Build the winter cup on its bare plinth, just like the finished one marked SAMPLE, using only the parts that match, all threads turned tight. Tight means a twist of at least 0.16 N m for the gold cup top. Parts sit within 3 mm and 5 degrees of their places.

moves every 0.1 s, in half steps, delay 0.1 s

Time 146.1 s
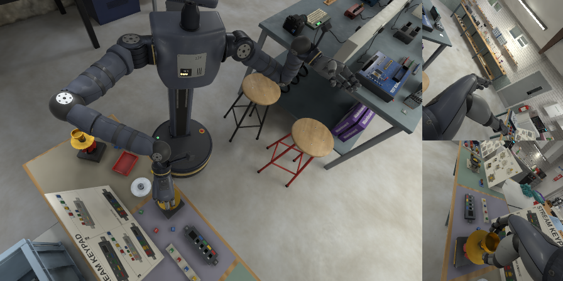C560 R487705300499600501537501407051t515514624i524579625m506580625r490540566l479539559e404638353 L638617383516503401402486483096t515512623i521394624m504394625r487393622l472396602e625684457

R500498498500428498500
R500500496500432498500
R500500496502432498500
R500500498502432498500
R500498500500430498500e512542493
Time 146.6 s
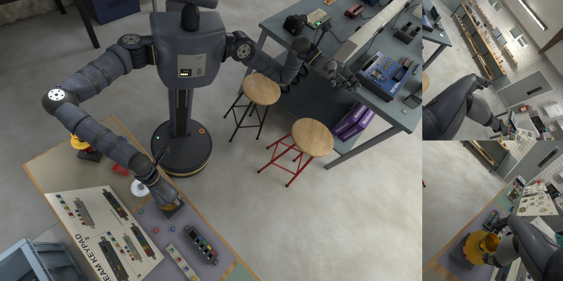C560 R487705300499600501587501451051t515514624i524579625m506580625r490540566l479539559e402642354 L638617383516503401402486483096t515512623i521394624m504394625r487393622l472396602e625684457

R500498500500422500500e529566487
R500500500500412500500e549568480
R500504500500404500500
R500502500500396500500t500501500i500499500
R502498500500390500500t500505500i500495500m500496500
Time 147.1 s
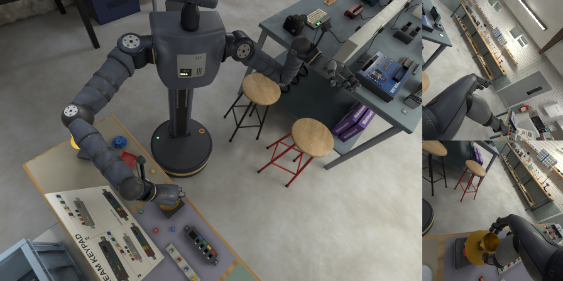C560 R487705300499600500596501529051t515514624i524579625m506580625r490540566l479539559e417655348 L637617383516503401402486483096t515512623i521394624m504394625r487393622l472396602e625684457

R502498502500390500500
R502496502500420500500t500505500i500495500m500495500
R500496500500464502500t500499500i500496500m500496500
Ri500496500m500496500
Rt500506499i500498500m500499500
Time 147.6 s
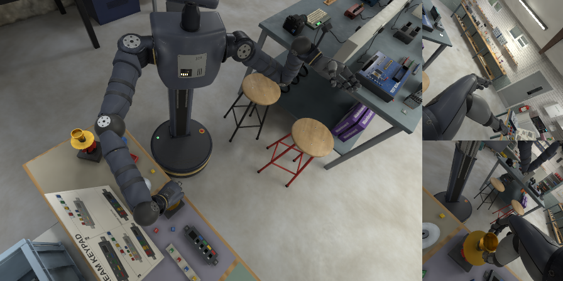C560 R487704300501600501556499583043t515515625i524573625m506573625r490540566l479539559e437654344 L638617383516503401402486483096t515512623i521394624m504394625r487393622l472396602e625684457

R498500498498528502500t501519497i499494499m500495498r500501498l500500498
R500502498498574502500t502528494i498488497m499490497r500500497e409508514
R498500500500602502500t502528493i498486496m499489496l501500497
R498500502500608500500t502529492i498483496m500488496r500500497e383502535
R500500500498604498500r500500497l501501498
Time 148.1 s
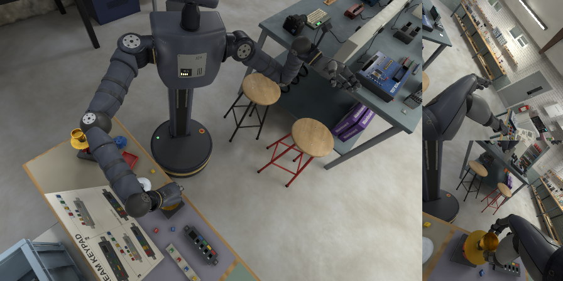C560 R487705300499600500592501540038t514519624i524572625m505571624r490540563l479540556e415655348 L637617383516503401402486483096t515512623i521394624m504394625r487393622l472396602e624684457

R502500500498598500500t505529492l500500498
R502500500498592500500r500501497l500500498
R500500502498584498500t505528493i498485497m499489497l500500498e457472520
R500500502500578498500t505526493i498487497m499490497r500501497l500501498
R502502502500576500500t505524494l500501498e488492507
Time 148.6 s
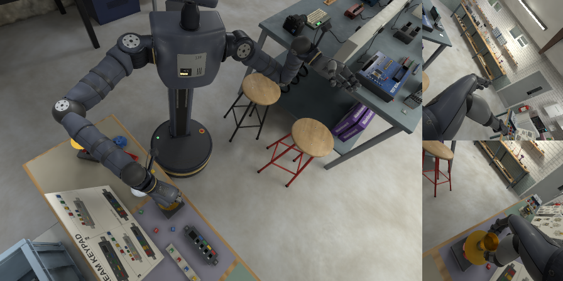C560 R487704300500600500589500455038t513519624i524572626m506571624r490541559l479540553e400650355 L637617383516503401402486483096t515512623i521394624m504394625r487393622l472396602e624684457

R502502502500576502500t506522495i498488497m500491498r500501498
R502502502498578502500t506521496m500492498l500501499
R502502500498586502500t506520496i498489497r500501499
R502502500500596502500r500502499
R502502500500604502500e568500465
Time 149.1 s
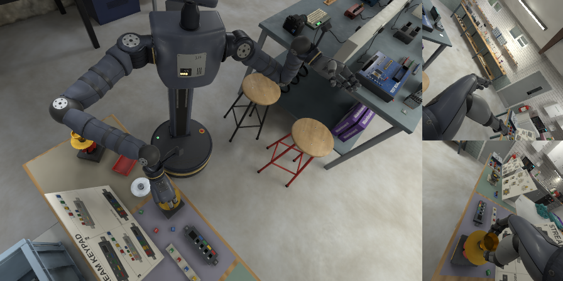C560 R487705300500600501533500406038t514519624i523572625m505571625r490542556l478542551e405651353 L637617383516503401402486483096t515512623i521394624m504394625r487393622l472396602e624684457

R504500500498608504500t505524494i499486497m501490497
R504500500498610504500t505527492i499484496m501488496
R504500500500610502500t505528492
R504502500500610502500e601498475
R504502500500610504500e601468479
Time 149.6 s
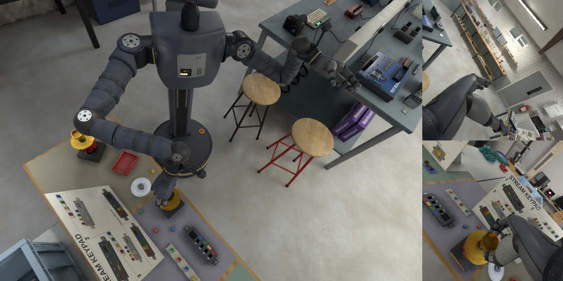C560 R486705300501600500437501423038t514519624i524572625m506571625r490543556l478542551e428653345 L638617383516503401402486483096t515512623i521394624m504394625r487393622l472396602e624684457

R504500500500590504500t503516497i498491498m500493498e583460486
R504500498500546504500t500501500i500499500m500499500e548472494
Rt500498500i500501500m500501500
Rt501497500i500502500m500502500
Rt501496500i500503500m500503500
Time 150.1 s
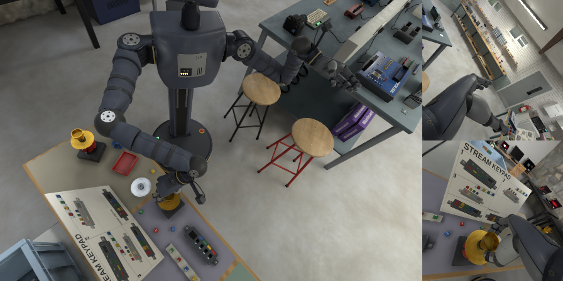C560 R487705300500600500407500464042t514518624i525574625m506574625r490544556l478542551e439647343 L638617383516503401402486483096t515512623i521394624m504394625r487393622l472396602e624684457

Rt501495500i500505500m500505500r500499502l500499501
Rt501497500m500505500r500498504l501498503
Ri499503500m500503500r500496505l501498506
R498498500500470500500r500498505l500500504e480472499
R498498498500426498500r500500504l500500502e446456504
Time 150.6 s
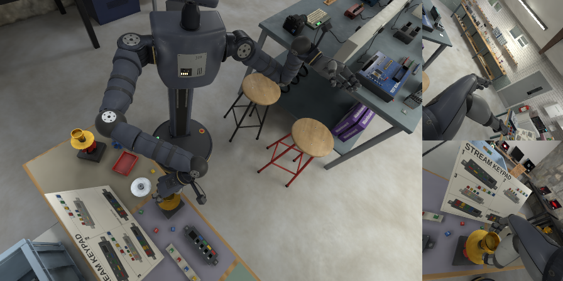C560 R487705300499600500408499461052t515513624i524580625m506580625r490540561l479540556e437644343 L638617383516503401402486483096t515512623i521394624m504394625r487393622l472396602e624684457

R498498500502400498500r500501503l500500502
R498500502502392500500t500501500r500500502
R500500500500390500500r500500502l500500502
R500498500500390498500r500500502
R500498500500392498500e415496534
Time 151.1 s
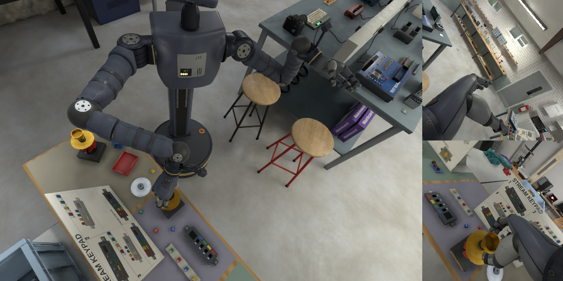C560 R487705300499600500479500402051t515514624i524580625m506580625r490540565l478540558e414640348 L638617383516503401402486483096t515512623i521394624m504394625r487393622l472396602e624684457

R500498500500396498500
R500498500500404498500l501499501
R500498498500418498500
R500500498500428498500
R500500498502430498500
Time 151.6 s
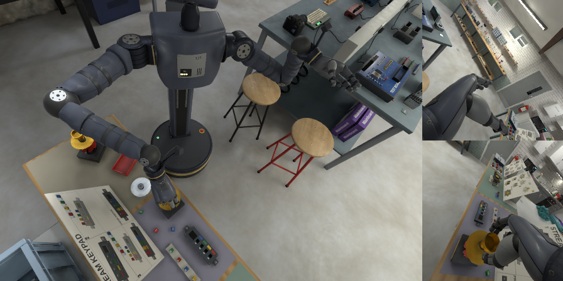C560 R487705300499600500563501422051t515514624i524580625m506580625r490540566l479539560e401640354 L638617383516503401402486483096t515512623i521394624m504394625r487393622l472396602e625684457

R500500498502430498500
R500498498500432498500
R500500498500430500500e518542491
R500500500500420500500e531562487
R500502502500412498500
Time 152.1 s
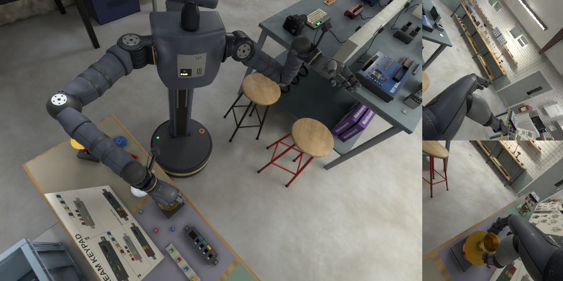C560 R487704300499600501598501478051t515514624i524580625m506580625r490540566l479539560e405650352 L638617383516503401402486483096t515512623i521394624m504394625r487393622l472396602e624684457

R500502500500402500500
R502498500500394500500t500502500i500498500m500499500
R502500502500390500500t500505500i500495500m500495500
R500500500500392500500
R500496500500424502500t499500500i500495500m500495500
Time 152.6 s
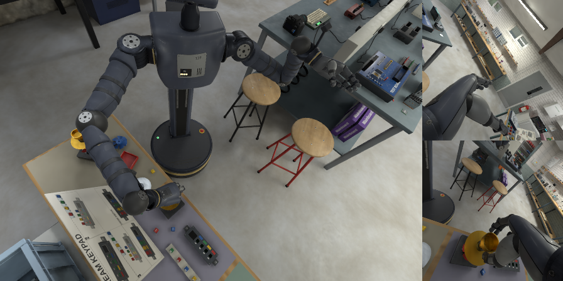C560 R487705300501600500574499568046t515516624i524577625m506577625r490540566l479539560e432654344 L638617383517503401402486483096t515512623i521394624m504394625r487393622l472396602e624684457

R500496500500468502500t500499500i500495500m500495500
R498498500498492502500t500502500i500499500m500499500
R496500500498500504500t500511499i500497499m500498499r500500498l500500499
R498500498498534504500t501522496i499492498m500493498r500500497l500500497e458496504
R500500498498578502500t503529493i499487497m500488496l501500497
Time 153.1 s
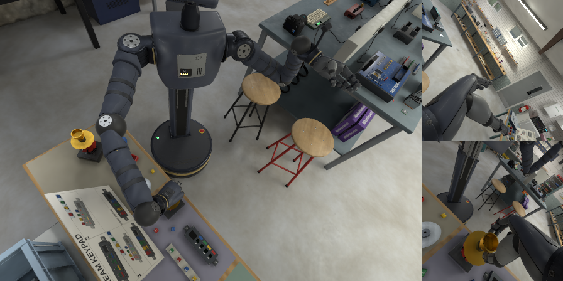C560 R487705300500600501558500582040t514517624i524573625m506572625r490540565l479539559e434653344 L638617383516503401402486483096t515512623i521394624m504394625r487393622l472396602e624684457

R498500500498602500500r500500497
R498500502500610498500t503529492i498484496m499488496r500500497l501501497e381500535
R500500502500604498500t504529492
R500500502500594500500r500500497l500500498e423476531
R502500502498588500500t506529492l500500498
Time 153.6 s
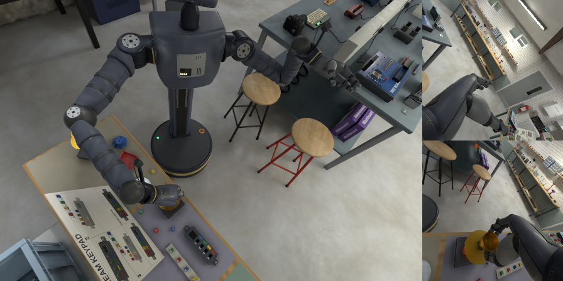C560 R487705299499600501600501502037t513519624i524572625m505571624r491540561l479540555e406651352 L637617383516503401402486483096t515512623i521394624m504394625r487393622l472396602e624684457

R502500502498580500500i498485497r499500497l500500498
R502500502500574498500t506528493i498486497r499501498l500501498
R502500502500572500500t506527493m501489497e486466507
R502500504500570502500t505526493i498487497m501490497r500501499l500501499
R504500504498570502500t505525494r500501499l500501499e510478494
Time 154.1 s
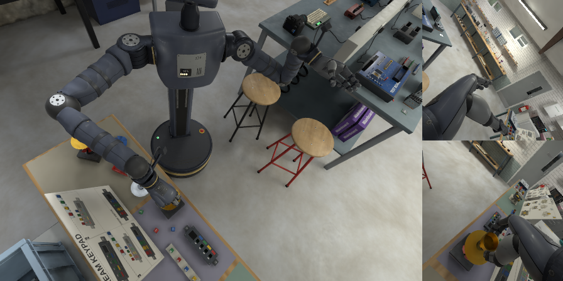C560 R487704299500600501576501435038t514519624i524572625m506571625r490541557l479540552e400644355 L637617383516503401402486483096t515512623i521394624m504394625r487393622l472396602e624684457

R504500502498574500500t505523494i498488497m500491497
R502500502498584500500t505523495r500501499
R504502500500594502500t505522495r500501499e553500472
R504500500500602502500t505524494i499487497m500490497r500501499
R506500500498608502500t506526493i499486497
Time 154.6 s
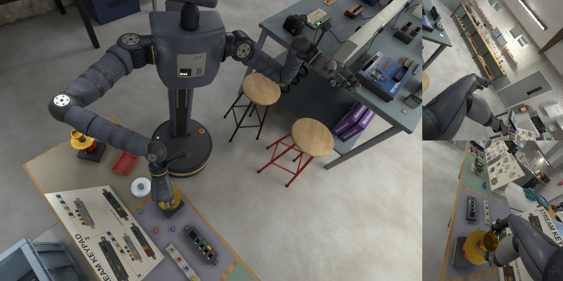C560 R486705300501600501507501400038t514519624i523572625m506571624r490542556l478541551e410643349 L637616383516503401402486483096t515512623i521394624m504394625r487393622l472396602e624684457

R506500500498610502500t506527493m500489497e597504466
R506500500500610504500i498486497
R504500500500610504500e605506477
R504502500500608502500t504523495i498488497m500491497e597486484
R504500498500572502500t502510499i499495499m500496499e570474493 Le500496506
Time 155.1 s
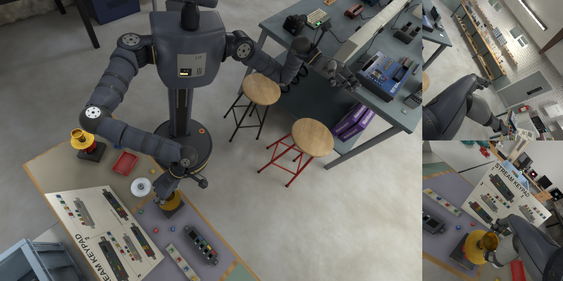C560 R486705300500600500418500443038t515519624i524573625m506571625r490543556l478541551e436644343 L638617383517503401402486483096t515512623i521394624m504394625r487393622l472396602e624684457

R502500498500528502500t500499500i501500500m500501500
Rt500498500i500502500m500501500e510490500
Rt501497500i500503500m500502500
Rt501496500i500504500m500503500
Rt501496500i500504500m500506500r500500503l500500502
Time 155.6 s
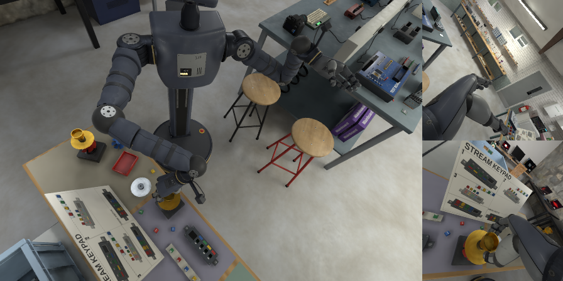C560 R487705300500600500407500463044t515516624i524576625m506574625r490543556l478541551e439641343 L637617383516503401402486483096t515512623i521394624m504394625r487393622l472396602e624683458

Rt500498500i500503500m501506500r500499504l500499503
Rm500503500r500498507l501498506
Rm500501500
R498498500r500500503l500500503
Rr500500502l500500502
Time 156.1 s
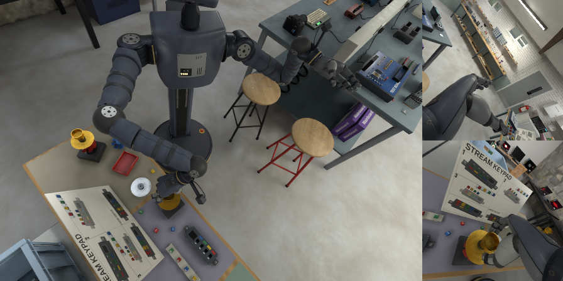C560 R487705300500600500407500463052t515513624i524579625m506580625r490541563l479539557e440641343 L638617383516503401402486483096t515512623i521394624m504394625r487393622l472396602e624683457

Rr500500502l500500502
hold
Rr500500501
R500500500500482500500
R500500498500440500500
R498500498500406500500e428478509
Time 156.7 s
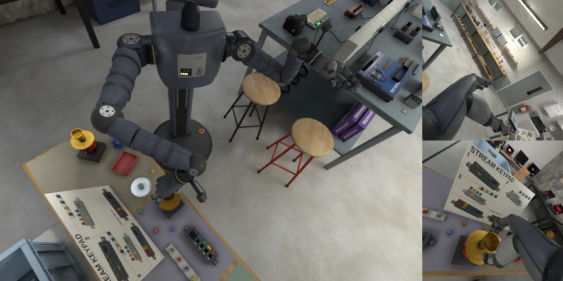C560 R487705299500600500417500444052t515513624i524579625m506580625r490541565l479539559e435640343 L638617383516503401402486483096t515512623i521394624m504394625r487393622l472396602e624683457

R498500502500392500500
R498500502500390498500e405482524
R500500500502390498500
R502500500502392500500
R502500502500394498500e421502534
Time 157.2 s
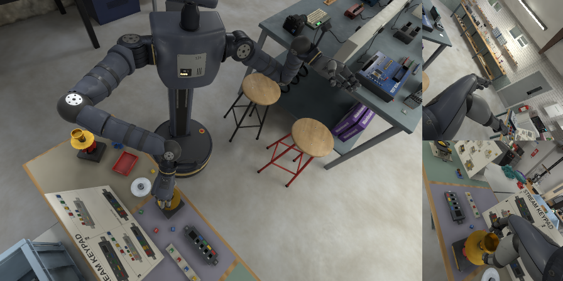C560 R487705300499600501505501400052t515513624i524579625m506580625r490541565l479539559e411636349 L638617383516503401402486483096t515512623i521394624m504394625r487393622l472396602e625683457

R500500502500400498500e443488529
R498500500500414498500
R500500498500428498500
R500500498502436498500
R500498498502438498500
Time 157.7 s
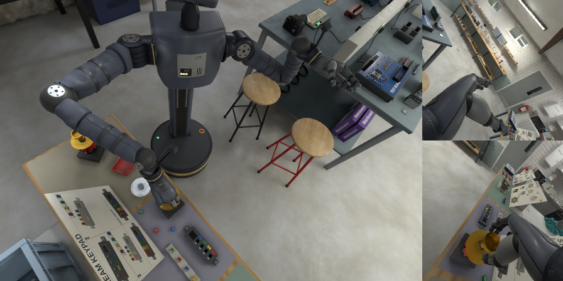C560 R487705300499600500574501433052t515513624i524579625m506580625r490541565l479539559e402636354 L638617383516503401402486483096t515512623i521394624m504394625r487393622l472396602e624683457

R500500498500436498500
R500500498500436498500e504552494
R500500500500428500500e514572493
R500500500500416500500e533572486
R500502500500406500500
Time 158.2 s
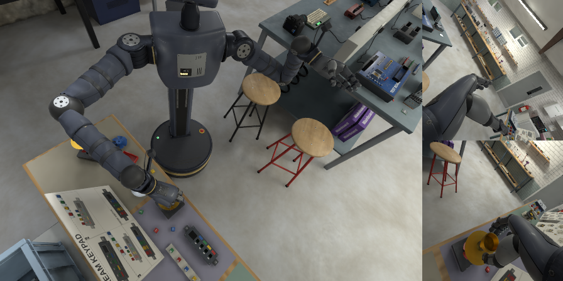C560 R487704300499600500600501493052t515513624i524579625m506580625r490541565l479539559e406650352 L638617383516503401402486483096t515512623i521394624m504394625r487393622l472396602e624683457

R500502500500398500500
R502500500500392500500t500505500i500495500m500495500
R502500502500390500500
R502498502500400500500t500505500i500495500m500495500e623484474
R500498500500440502500t500499500i500495500m500495500
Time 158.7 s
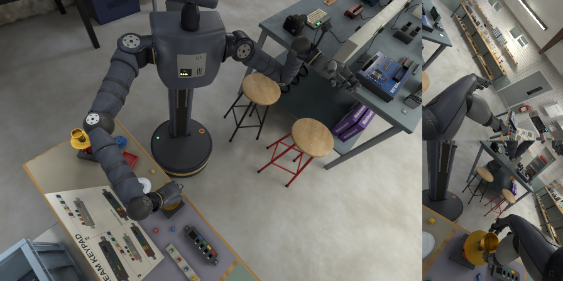C560 R487705300502600501562499579044t515516625i524574625m506575625r490541565l479539559e434653344 L638617383517503401402486483096t515512623i521394624m504394625r487393622l472396602e625683457

Rt500500499i500499500m500498500
Rt500509498i499497499m500498499
R496498500498510502500t501521496i499492498m500494497r500500497l500500498
R498500498498550502500t503529493i498487497m500489496l501500497
R500500498500590502500r500500497
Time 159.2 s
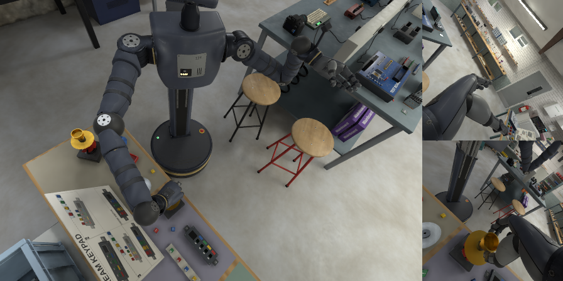C560 R487705300500600500567500574038t514519624i524573625m506572624r490541563l479539557e431653344 L638617383516503401402486483096t515512623i521394624m504394625r487393622l472396602e625683457

R500500500500608500500t504527493i498485497m500488497r500500497l501501498e377502532
R500500500498608498500l500500498
R500500502498600498500r500500497l500500498
R500500502500592500500t504528493l500500498e427472533
R500500500500584500500r500501497l500501498
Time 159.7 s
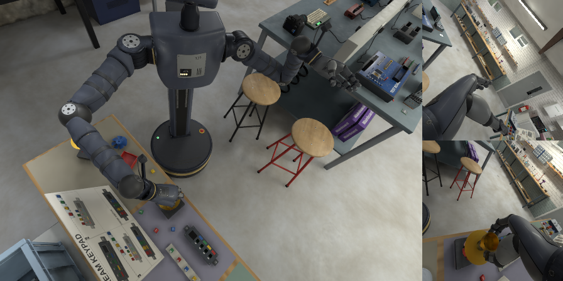C560 R487705300499600500599501488038t514519624i524572625m507571625r490541559l479540554e405650352 L638617383516503401402486483096t515512623i521394624m504394625r487393622l472396602e625683457

R500500502500578500500
R500500502498572500500t504527493l500501498e478466511
R502502502498570500500t505525494i498487497m499489497r499501498e492462504
R502502502500570500500
R502500502500568500500t505524494m499490497r499501499l500501499
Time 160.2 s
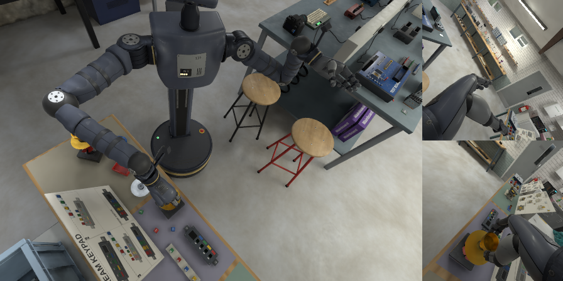C560 R487705300500600501568500427038t514519624i524572625m506571625r490542556l478541551e400642355 L638617383516503401402486483096t515512623i521394624m504394625r487393622l472396602e625683457

R502500500500572502500
R502502500500584502500i499487497r500501500e539494478
R502500500498594502500
R502500500498602502500
R504500500500608502500e590504464
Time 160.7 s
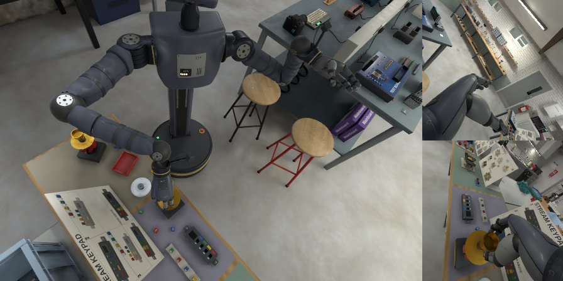C560 R486705300501600500493500400038t515519624i524572625m505571625r490543556l478542551e411642349 L638617383516503401402486483096t515512623i521394624m504394625r487393622l472396602e625683457

R504500500500610502500
R502500500500610502500e601512471
R502500500500610502500e599510480
R504502500500602504500t503519496i499490498m500492498e596490488 Le500500498
R504500498500564504500t501506499i500497499m500497499e562478495
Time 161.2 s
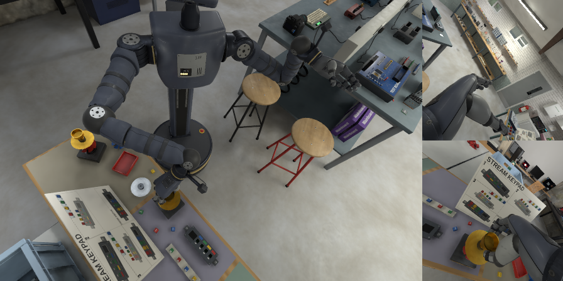C560 R486705300501600500412500453038t514519624i524572625m505571625r490543556l478542551e436643343 L638617383517503401402486483096t515512623i521394624m504394625r487393622l472396602e624683457

R502500498t500499500i500501500m500501500
Rt501497500i500502500m500501500
Rt501497500i500503500m500502500
Rt501496500i500504500m500504500
Rt501496500i499504500m501506500r500498503l500498503
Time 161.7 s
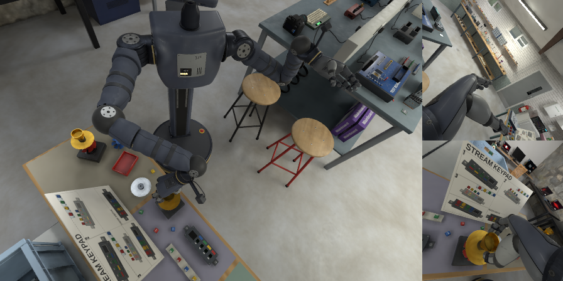C560 R487705300500600500408500462046t514515624i525577625m505575625r490543556l478542551e439641343 L638617383516503401402486483096t515512623i521394624m504394625r487393622l472396602e624684457

Rt501498500i499503500r500497504l500499503
Rr500500505l501498505
R500498500500480498500r500500504l501499503e488488501
R500498500500444498500r500500502
R498498500500420500500r500500502l500500502
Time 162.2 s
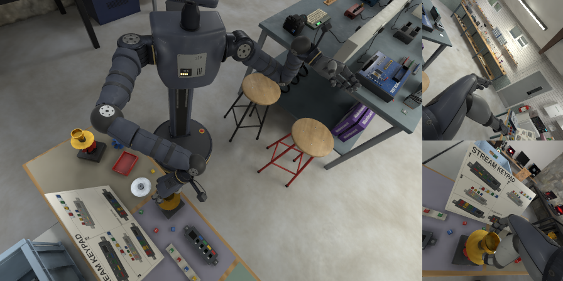C560 R487705300500600500417500444052t515513624i524579625m506580625r490541562l478540556e435639343 L638617383516503401402486483096t515512623i521394624m504394625r487393622l472396602e624684457

R498500500500414500500r500500502e429478513
R500500500500414500500r500500502l500500502
R500500500500412500500r500500502
R500500500500412498500l501500501
R500498500500414498500r500499501l501500501e427494527
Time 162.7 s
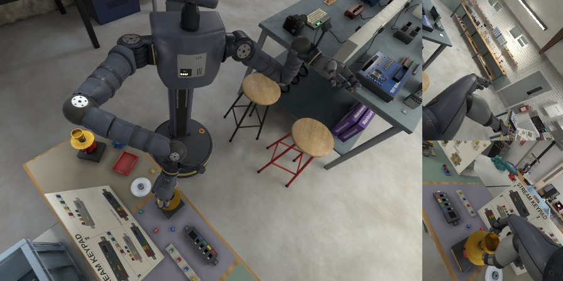C560 R487705300500600500485500401052t515513624i524579625m506580625r490541565l478540559e415636348 L638617383516503401402486483096t515512623i521394624m504394625r487393622l472396602e625684457

R500498500500414498500r500499501
R500498500502412498500
R500500500500432498500
R500498498498470498500
hold
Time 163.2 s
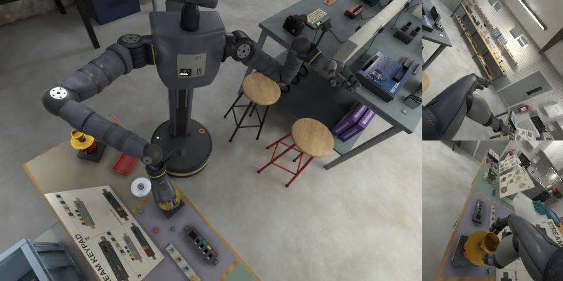C560 R487705300500600500547500412052t515513624i524579625m506580625r490540566l479540559e404636353 L637617383516503401402486483096t515512623i521394624m504394625r487393622l472396602e624684457

hold
Rt500509500i500492500m500492500
Rt500512500i500488500m500488500
Rt500512500i500488500m500488500
Rt500504499i500501499m500500499
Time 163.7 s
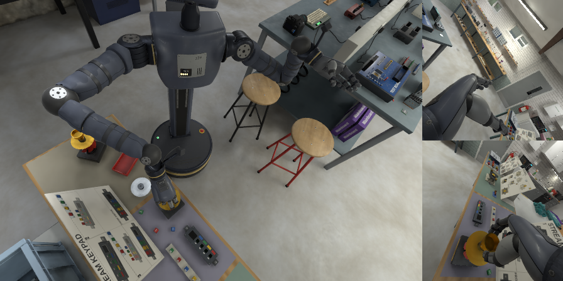C560 R487704300500600500547499412040t515518625i524571626m506573626r490540566l479540559e403636353 L638617383516503401402486483096t515512623i521394624m504394625r487393622l472396602e624684457

Rt501516496i499497498m500496497r500500498l500500498
Rt502527493i498492497m500491496r500500497
R498500498500520500500t502528493i499489498m500489497r500500497l501500497e514494493
R500500498502558500500t502529492i499487497m500486496r500500497
R500502498500580500500i499486497r500500497l501500498
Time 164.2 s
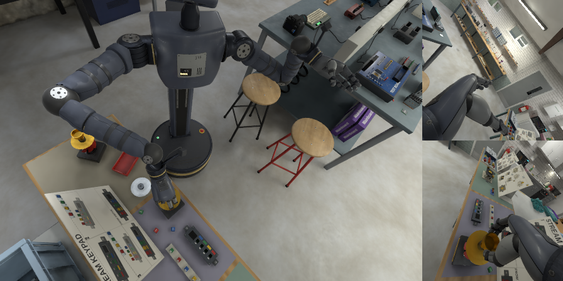C560 R487705300500600501528501404038t515520624i524572625m506573625r490540562l479540556e406636352 L638617383516503401402486483096t515512623i521394624m504394625r487393622l472396602e624684457

R500504498500578502500t502528492r500500497l500500498e555498476
R500504498500572502500r500500497l500500498
R498506498500570502500
R498508500500564500500t504528492r500501497l500501498
R498508500500554500500e549504486
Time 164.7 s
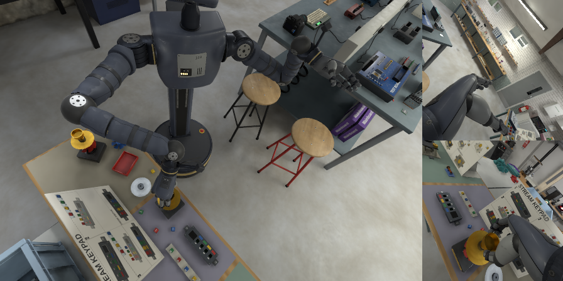C560 R487705300501600500462500408038t514520624i525571625m507573625r490540558l479540553e421637346 L638617383516503401402486483096t515512623i521394624m504394625r487393622l472396602e624684457

R498508500502548502500
R498508500502546502500r500501499l500501499
R498508500502538502500
R498508502502524500500t508528492i497488497r499501499l500501499
R496508502502512500500
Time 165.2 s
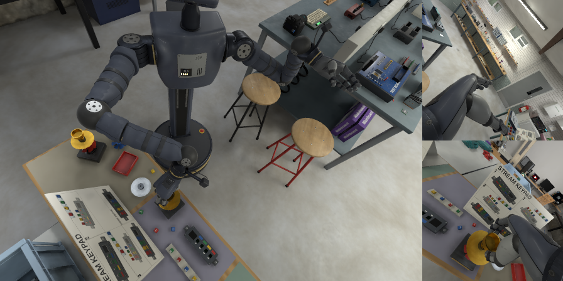C560 R487705299500600499432500427037t510520624i525571625m507574625r490541556l478542551e430638344 L638617383516503401402486483096t515512623i521394624m504394625r487393622l472396602e624684457

Rt511528492r500502499
hold
hold
R498508502502488500500t505515497i498494499m499492498
R498506502502476500500t499500500i500499500m500499500r500499500
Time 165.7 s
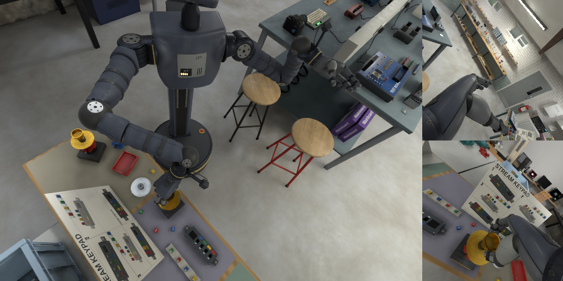C560 R487705300500600500433500425038t513520624i524572625m507574625r490543556l478542551e429638344 L638617383516503401402486483096t515512623i521394624m504394625r487393622l472396602e624684457

R498502502502478500500t499499500i500501500m500501500
R498500502500484500500t498498500i500502500m501503500
R500500500500490500500t498497500i500503500m501504500
Rt500493500i500508500m500508500r500499502l500499501
Rt502489500i500512500m499511500r500499504l501497503
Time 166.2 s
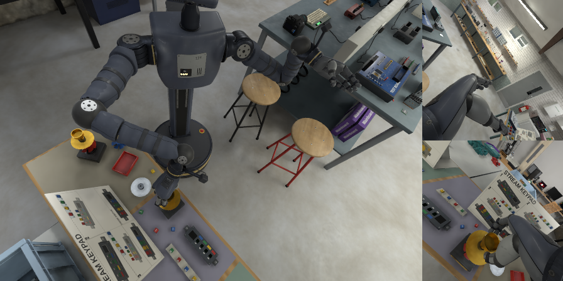C560 R487705300500600500444500417049t512514624i525577625m507579625r490542556l478542551e426638345 L638617383516503401402486483096t515512623i521394624m504394625r487393622l472396602e624684457

Rt502492500m499508500l500499504
Rt502496500i499505500r500499506l500499503
hold
Rr500499504l500500503
hold
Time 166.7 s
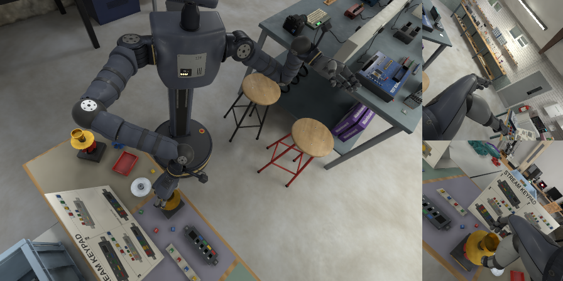C560 R487705300500600500444500417065t514507624i524586625m506587625r491540564l478540556e426638345 L638617383516503401402486483096t515512623i521394624m504394625r487393622l472396602e624684457

R502500500r500500502l500500503
Rl501499502
hold
hold
R496478500e496484502
R490456500500498498500e484468507
